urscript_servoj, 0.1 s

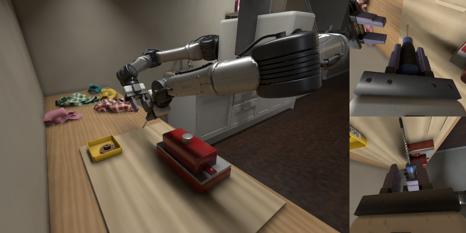R joints 67 69 -78 113 112 -57 -55, 451 -253 157, 2 66 -75, -100 3 1, 34. L joints 91 13 -106 100 95 -30 81, 455 -145 165, -3 -71 -71, 1 71 -71, 29. Torso joints 383. Base. Camera 761 436 427, -53 -75 -40, -80 59 -3
servoj([1.1774, 1.1971, -1.3693, 1.9764, 1.9605, -0.9908, -0.9655]) # right
rq_move(164) # right
servoj([1.5817, 0.2238, -1.8489, 1.7388, 1.6625, -0.5174, 1.4074]) # left
rq_move(177) # left
set_torso([0.383])
set_base([0.000, 0.000, 0.0000])

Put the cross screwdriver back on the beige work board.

servoj([1.1405, 1.1449, -1.3917, 1.9745, 1.8948, -0.9341, -0.9308]) # right
rq_move(254) # left
set_base([0.000, 0.000, -0.0004])
